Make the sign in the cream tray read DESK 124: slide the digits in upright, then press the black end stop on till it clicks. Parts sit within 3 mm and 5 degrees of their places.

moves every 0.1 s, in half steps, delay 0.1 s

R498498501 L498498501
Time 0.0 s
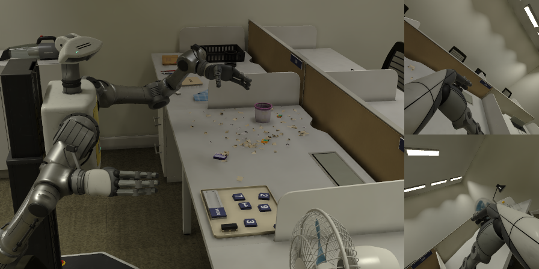C522 R464651553589518542546468417104t509490633i525612635m507613635r489613631e360721571 L532641729534524409407494464104t509510633i525388635m507387635r489387631e452684819

Li499500500m500502500
Li497500500m499521498r499511501
Li494500500m498547484r499545493
Li493500500m500557458r500563468
Lm501540455r501552444
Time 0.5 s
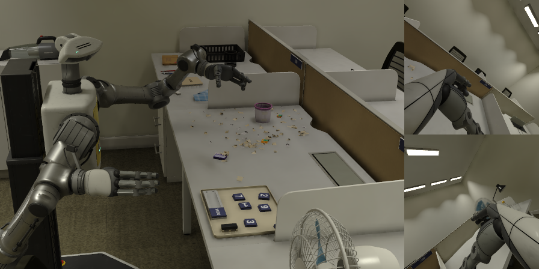C522 R464651553589518542546469417104t509490633i525612635m507613635r489613631e360721571 L532641729534524409407494464081t509510633i519388634m505437616r487434621e452684819

Lm502516469r502523451
Lm501504488
Lm500501493r500499492
Lm500500495
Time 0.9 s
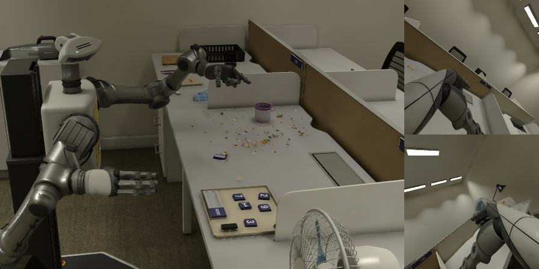C522 R464651553589518542546468417104t509490633i525612635m507613635r489613631e360721571 L532641729534524409407494464073t509510633i517389635m507453584r489457572e452684819

R496496502
R496492502
R491488500
R482482499
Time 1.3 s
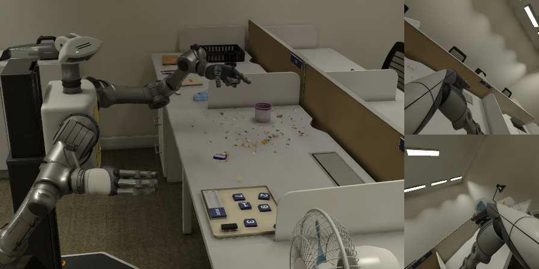C522 R464650553589518542546468417104t509490633i525612635m507613635r489613631e360720571 L532641729534524409407494464073t509510633i517389635m507453581r489456571e452684819

R465476496 L496498502
R448472492
R434470490
R426470487
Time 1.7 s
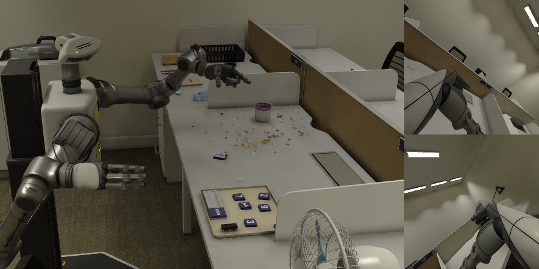C522 R454645552589518542546469417104t509490633i525612635m507613635r489613631e355717571 L532641729534524409407494464073t509510633i517389635m507453581r489456571e452684819

R421470485
R419474485
R424480487
R434486490
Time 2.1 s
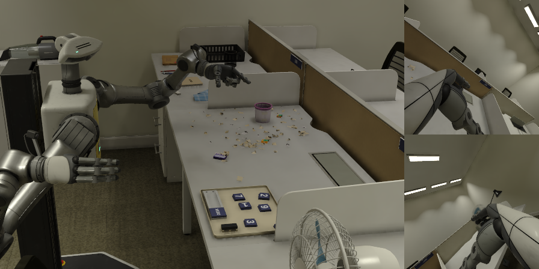C522 R438640549589518542545469417104t509490633i525612635m507613635r489613631e348715575 L532641729534523409407494464073t509510633i517389635m507453581r489456571e452684819

R450492491
R466496493
R481498497
R491498500
